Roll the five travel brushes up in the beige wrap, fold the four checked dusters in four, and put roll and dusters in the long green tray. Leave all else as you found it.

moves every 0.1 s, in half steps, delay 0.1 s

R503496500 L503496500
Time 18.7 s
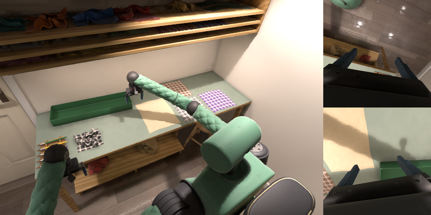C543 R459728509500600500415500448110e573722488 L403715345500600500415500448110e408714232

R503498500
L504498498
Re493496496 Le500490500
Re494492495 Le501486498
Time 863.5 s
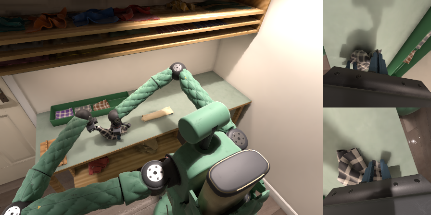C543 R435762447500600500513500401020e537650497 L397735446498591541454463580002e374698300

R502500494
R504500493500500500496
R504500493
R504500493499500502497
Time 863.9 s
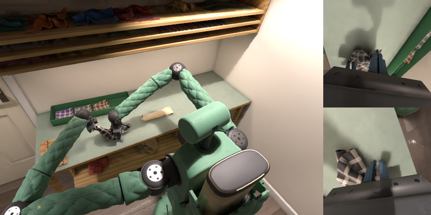C543 R435762446500600500514500401013e536650497 L397735446498591541454463580002e374698300

hold
R504500495500500500497
R505500494
R504500493498500499495
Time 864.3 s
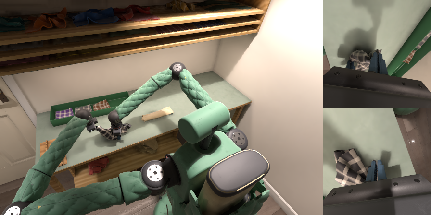C543 R435762445500600500514500401005e536649497 L397735446498591541454463580002e374698300

hold
hold
R504500495
hold
hold
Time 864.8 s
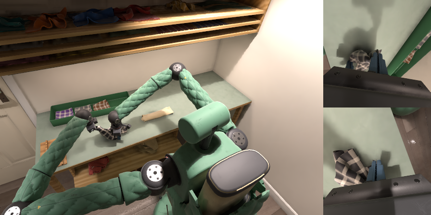C543 R436762444500600500514500401002e536650497 L397735446498591541454463580002e374698300

R504500498500500500500
R504498498
R506490500500498500500 L504492495498500499500
R510478501500496500500 L507488492496502499500
R511468502500496500500 L508486491496502499500
R514464502500496500500e509492502 L509486489496500499500
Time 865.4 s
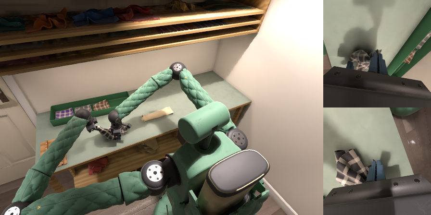C543 R436760444500600500515500401002e537649497 L397734445499592540454464581002e374698300

R516460503499494502500e516490506 L509482487494500498500
R520454504499492504500e524490512 L512478486491502498500
R526450507498490506500e533490517 L517474486491502498500
R530446508498490506500e540486518 L520468486489502498500
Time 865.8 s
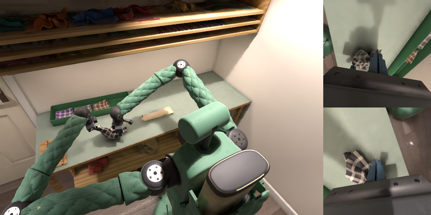C543 R440752445499600500520500402002e543644499 L399731442500593536454469583002e374697301

R533442507498490506500e543486518 L521466484489502498500
R536438507498490506500 L523464483490502497500
R536438504496490505500 L524464481490500497500
R531442503496490505500 L526466482490500497500
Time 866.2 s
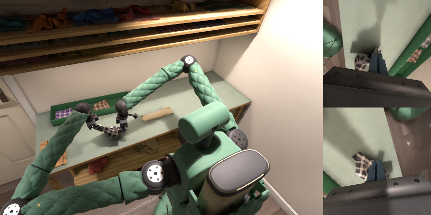C543 R446739447494600498527499404002e555638502 L403724439502596528455476586002e373696303

R531440503499490504500e538488511 L526466482490502497500
R530442505499492504500e534484506 L526466482490502497500
R520460501 L519476487
hold
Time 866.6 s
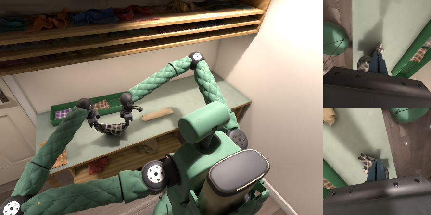C543 R453727448491599496534499406002e566634505 L408717435505598521455483588002e373694306

hold
hold
hold
hold
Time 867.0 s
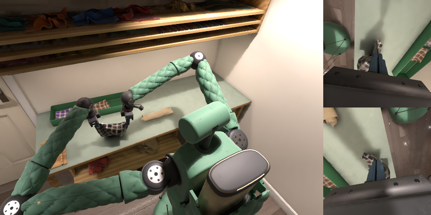C543 R453726448491599495534499406002e567634505 L408717435505598520455484588002e373694306

R516470500500496503500 L516482490496502499500e499490504
R527446502500494503500 L526468482493502496500
R530438502499492504500 L531462479491502495500
R528444501499492504500e529492506 L528466479491502495500
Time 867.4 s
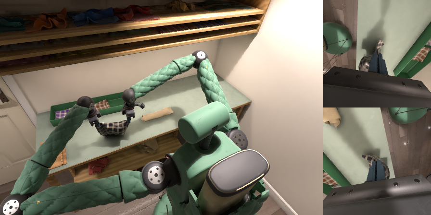C543 R455722448490599495536499407002e571632506 L410715433506598519455486588002e373692307

R524450500499494502500e526490504 L524470481491502495500
R521456497500494500500 L520470483491500495500
R520462498 L519472484493500496500
R518464497500496500500 L519474484493502496500
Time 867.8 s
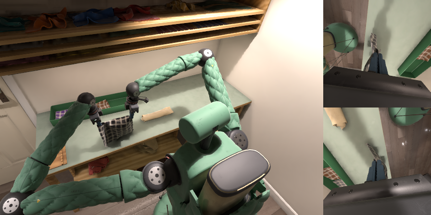C543 R461709448488599494541500409002e579629506 L416707428510599512456494589002e372690308

R517470499500496500500 L517478486493502496500
R514476499500496500500 L513480488494500498500
R510484498 L509486492496500499500
hold
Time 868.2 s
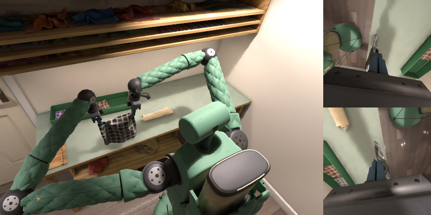C543 R464703448488599494543500410002e583627506 L419703426512599507456499590002e372689310

hold
hold
hold
hold
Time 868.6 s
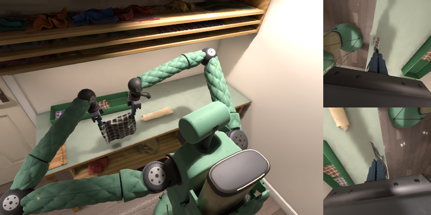C543 R464703448488599494544500410002e583627506 L419702425513599506456500590002e372688310

hold
hold
hold
hold
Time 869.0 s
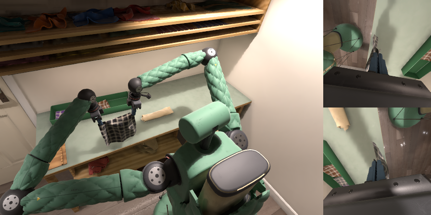C543 R465703448488599494544500410002e583627506 L419702425512599506456500590002e372688311

hold
hold
hold
R507498495e493498496 L504498495
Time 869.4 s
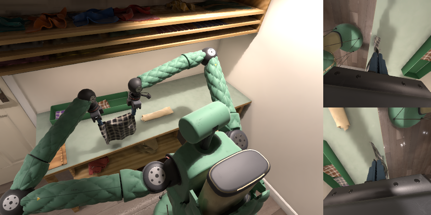C543 R464703448488599494544500410002e583627506 L419702425512599506456500590002e372688310

R509498492e493498496 L505498488
R512496489 L506496484
R513496488501500498500 L506496484499500502500
R513498488 L506498484
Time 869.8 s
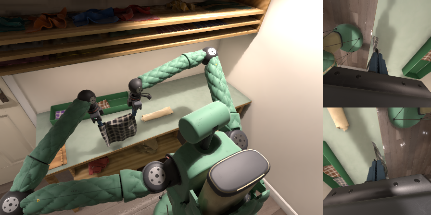C543 R466703447488599494544500410002e584626506 L419703423512599506456500590002e372689309

R513498488 L505498485499500502500
R512498489 L505496485
R511498491 L505496488
hold
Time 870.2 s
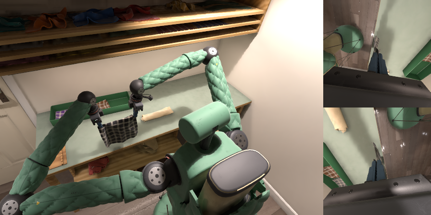C543 R468703444489599494543500410002e584625505 L420703420511599505456500590002e373690306

hold
hold
hold
hold
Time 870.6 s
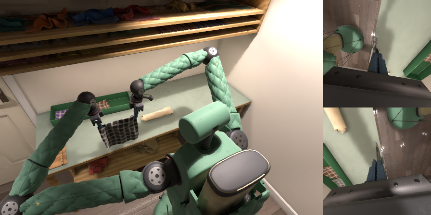C543 R468703444489599494543500410002e584625505 L420703420511599505456500590002e373690306

hold
L504496498
hold
hold
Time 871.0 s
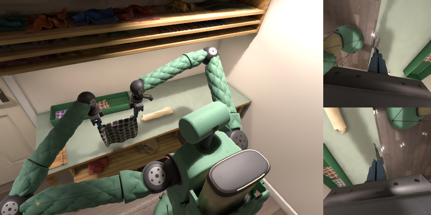C543 R468703444489599494543500410002e584625505 L420703420511599505456500590002e373690306

hold
hold
hold
hold
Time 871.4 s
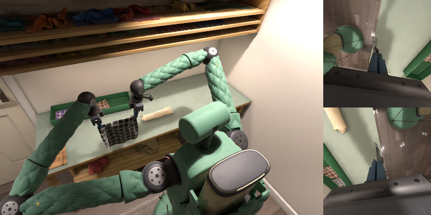C543 R468703444489599494543500410002e584625505 L420703420511599505456500590002e373690306

hold
hold
hold
hold
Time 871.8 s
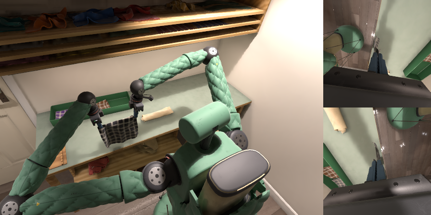C543 R468703444489599494543500410002e584625505 L420703420511599505456500590002e373690306

hold
hold
hold
hold
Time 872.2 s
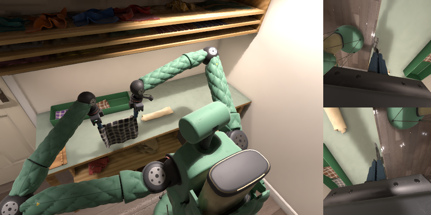C543 R468703444489599494543500410002e584625505 L420703420511599505456500590002e373690306

hold
hold
hold
hold
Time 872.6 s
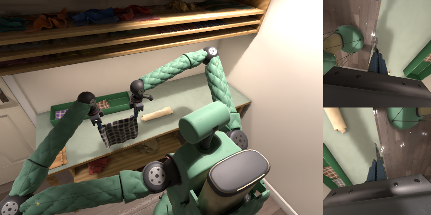C543 R468703444489599494543500410002e584625505 L420703420511599505456500590002e373690306

hold
hold
hold
hold
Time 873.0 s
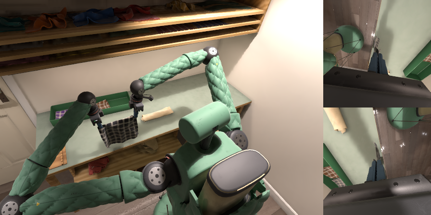C543 R468703444489599494543500410002e584625505 L420703420511599505456500590002e373690306

hold
hold
hold
hold
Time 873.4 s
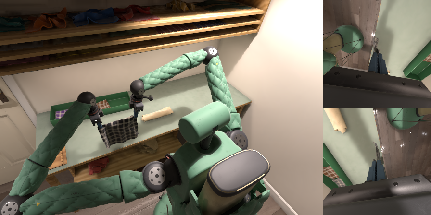C543 R468703444489599494543500410002e584625505 L420703420511599505456500590002e373690306

R509498489498500499500 L508498488
R515500479497500497500 L512500476496500499500
R519502472497498497500 L515502470
R519504472496498499500e492506501 L515502473496502499500
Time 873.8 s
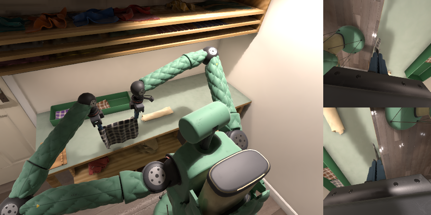C543 R470703441490599493543498410002e584625505 L421703416512599504456502590002e373690304

R517504477496500499500 L514504478494502498500
R514506483497500497500 L513506482
R510512488497498497500 L509512487496500499500
R508520488 L508518488
